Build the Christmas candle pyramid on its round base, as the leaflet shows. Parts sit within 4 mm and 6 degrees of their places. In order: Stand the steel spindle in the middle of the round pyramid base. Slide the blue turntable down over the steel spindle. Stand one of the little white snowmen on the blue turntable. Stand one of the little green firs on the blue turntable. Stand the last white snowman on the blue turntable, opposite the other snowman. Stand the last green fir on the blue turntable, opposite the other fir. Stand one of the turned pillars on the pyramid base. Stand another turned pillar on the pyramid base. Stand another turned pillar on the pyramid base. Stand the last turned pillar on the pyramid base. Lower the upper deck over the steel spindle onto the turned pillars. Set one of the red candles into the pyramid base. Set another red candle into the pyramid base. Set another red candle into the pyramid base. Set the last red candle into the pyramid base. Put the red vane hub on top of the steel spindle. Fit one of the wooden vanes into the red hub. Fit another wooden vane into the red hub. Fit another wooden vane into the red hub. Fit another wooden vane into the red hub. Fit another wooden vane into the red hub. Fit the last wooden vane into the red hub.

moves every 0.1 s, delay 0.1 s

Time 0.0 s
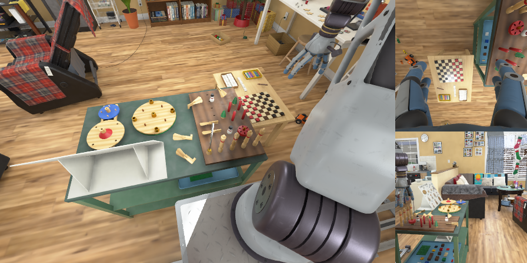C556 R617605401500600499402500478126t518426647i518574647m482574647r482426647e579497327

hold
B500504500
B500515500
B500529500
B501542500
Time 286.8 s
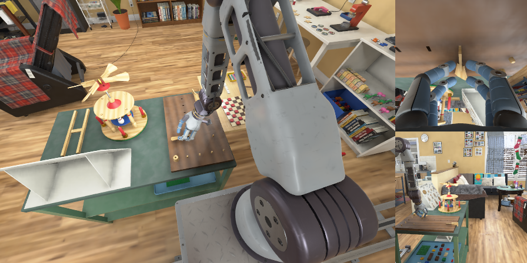C556 R482664356451587490520500402017t518483646i518516647m482517646r482483646e518516347

Rt500502499i500496498m500496499r500503499
R500500500t500506498i500490496m500490497r500510497
Rt500502500i500498500m500498500r500502500
Rt500502501i500499501m500498501r500502501
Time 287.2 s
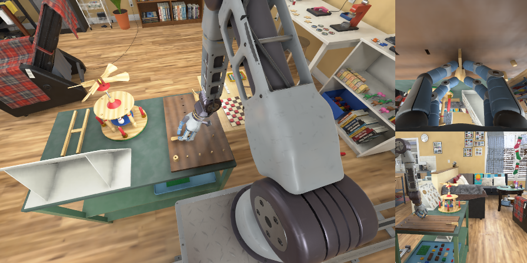C556 R482665356451587490520500402008t518487646i518511646m482513646r482487646e517518348

Rt500497501i500504502m500499502r500501502
Rm500497501r500503501
Rm500495500r500504500
Rt500501500i500498500m500498499r500502499
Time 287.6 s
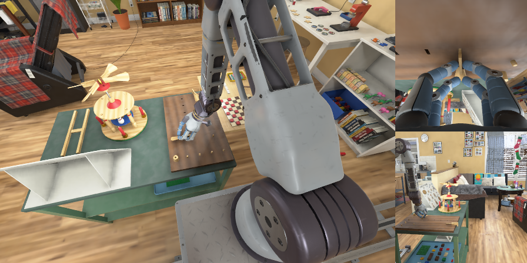C556 R482665356451587490520500402008t518487646i518511646m482508647r482491647e517518348

Rt500507498i500490496m500491496r500508496
Rt500501500i500499500m500498500r500502500
Rt500502501i500498501m500498501r500503501
Rt500503499i500496499m500494498r500506498
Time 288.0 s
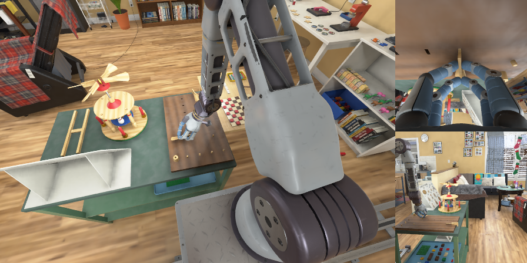C556 R482665356451587490520500402002t518489646i518508645m482506646r482493646e517518348

Rt500510496i500486494m500485492r500515493
Rt500514493i500480490m500479488r500520488
Rt500512494i500482491
Rt500512494
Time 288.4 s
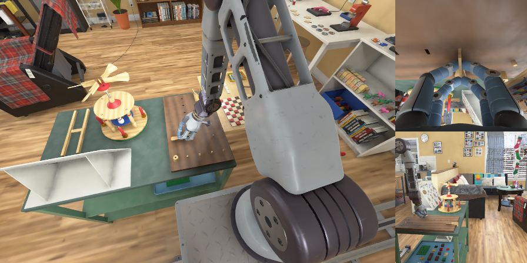C556 R482665356451587490520500402000t518491646i518507646m482505646r482495646e517518348

Ri500482491r500519490
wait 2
R500499500
R500497500
R500492500
R500488500
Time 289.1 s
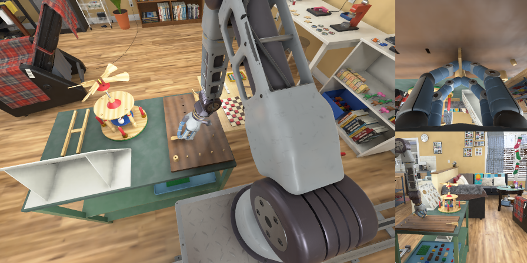C556 R482664356451587490520500402000t518491646i518507646m482505646r482495646e518517348

R500482500
R499477500501498500500
R496472501505491501500
R494470503508484501500
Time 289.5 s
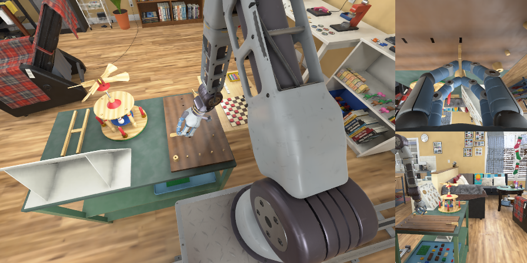C556 R482656356451587490523502403000t518491646i518507646m482505646r482495646e519510344

R491467504512476502500
R488466505516470503500
R486465505518465503500
R486465505519463503500
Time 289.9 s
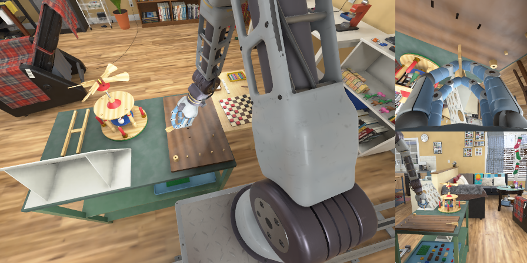C556 R477641358452587489558522421000t518491646i518507646m482505646r482495646e519499335

R486465506519463503500
R485466506519464502500
R485466505519464502500
R486465505518463502500
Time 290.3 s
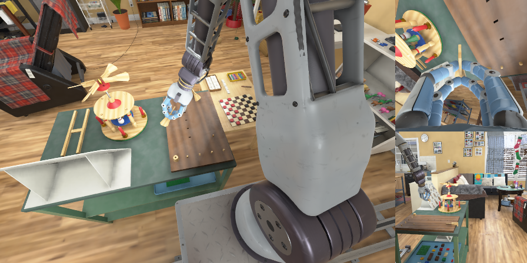C556 R471626360456589489587540473000t518491646i518507646m482505646r482495646e518490324

R486465505518463502500
R486465506519463502500
R486465505519463502500
R486465505518463501500
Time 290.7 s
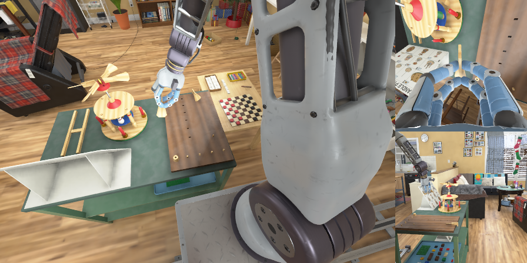C556 R466613362459590490586543528000t518491646i518507646m482505646r482495646e518483314

R485465505518463501500
R485465506518463501500
R485466506518463500500
R484469506518463500500
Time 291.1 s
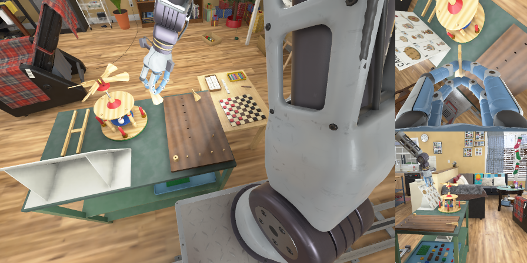C556 R459595365463592493548526584000t518491646i518507646m482505646r482495646e518478306

R480474507518463500500
R476480509519463499500
R471487511519463499500
R469492512518463499500
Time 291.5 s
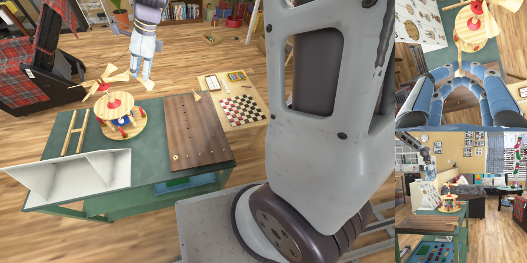C556 R450585369466594499494498600000t518491646i518507646m482505646r482495646e517477302

R467496513518464498500
R466497512519464497500
R464499513520463497500
R464499514520463496500
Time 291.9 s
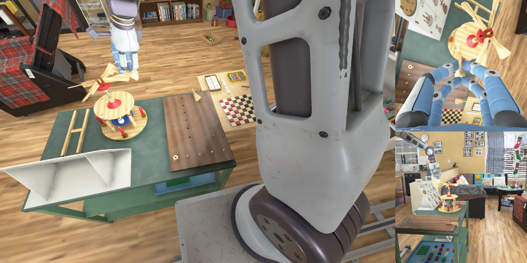C556 R435583375468594507442474577000t518491646i518507646m482505646r482495646e509480304

R464501514519464495500
R464502513520464495500
R464504513520464495500
R464504513520465494500
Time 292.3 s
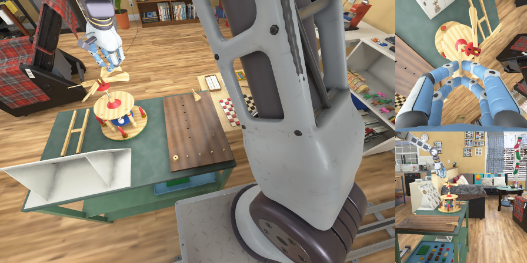C556 R419584381468593517410464525000t518491646i518507646m482505646r482495646e500486307

R463506514521465493500
R464507514521465492500
R464508514522466491500
R465508513521467491500
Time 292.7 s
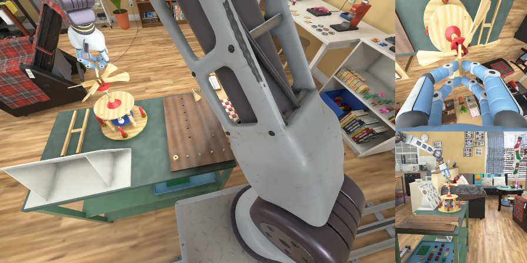C556 R403586388467590527409477465000t518491646i518507646m482505646r482495646e490494310

R469510511519471493500
R476514510516477494500
R484514505510485496500
R491513503506491498500
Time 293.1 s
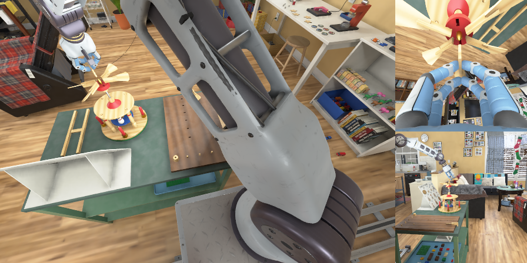C556 R391591392463586536429500429000t518491646i518507646m482505646r482495646e482502313

R497509502
R500506500
hold
R500501500
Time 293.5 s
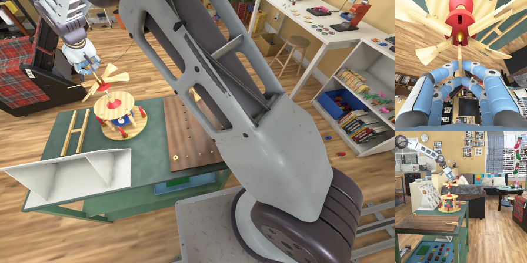C556 R389595393462585537433503425000t518491646i518507646m482505646r482495646e480505314

hold
hold
hold
R500502501499500500500
R499505501498500500500
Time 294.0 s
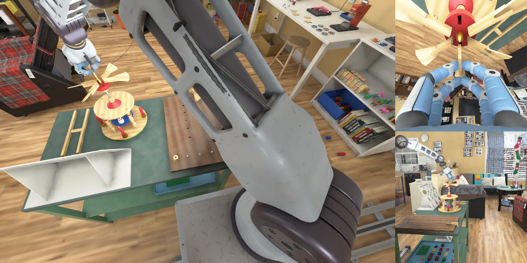C556 R389595393462585537433503426000t518491646i518507646m482505646r482495646e480505314

R499509502498500500500
R499510501498499500500
R499508501
R499505500499500500500
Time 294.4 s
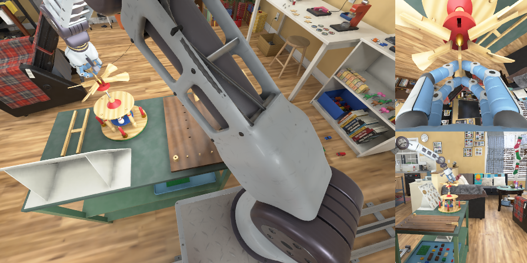C556 R389599393462586534434501425000t518491646i518507646m482505646r482495646e479507315

R500502500
hold
R500500500
hold
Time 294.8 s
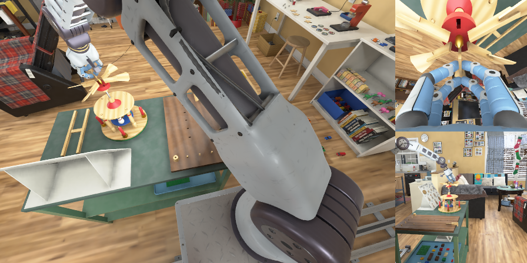C556 R389600394462586534434500425000t518491646i518507646m482505646r482495646e478508316

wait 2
R500502500
R500505500
R500506500
R500504500t500509496i500486493m500485492r500515493
